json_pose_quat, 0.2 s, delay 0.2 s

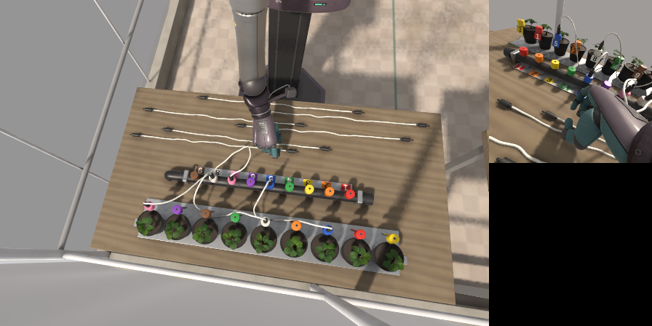R 518 20 42, -1 37 -93, 100 4 0, 9, tips 18 30 106, 18 65 108, 6 43 74, -10 40 66, -22 39 59. Base. Camera 865 16 909, -30 -11 -95, -15 99 -7
{"arm": {"position": [0.518, 0.020, 0.042], "rotation": [0.137, -0.680, -0.708, -0.132], "gripper": 0.009, "thumb": [0.018, 0.030, 0.106], "index": [0.018, 0.065, 0.108], "middle": [0.006, 0.043, 0.074], "ring": [-0.010, 0.040, 0.066], "little": [-0.022, 0.039, 0.059]}, "base": [0.000, 0.000, 0.000]}

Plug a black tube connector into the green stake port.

{"arm": {"position": [0.518, 0.036, 0.030], "rotation": [0.136, -0.686, -0.702, -0.133], "index": [0.018, 0.064, 0.108], "little": [-0.021, 0.039, 0.059]}}
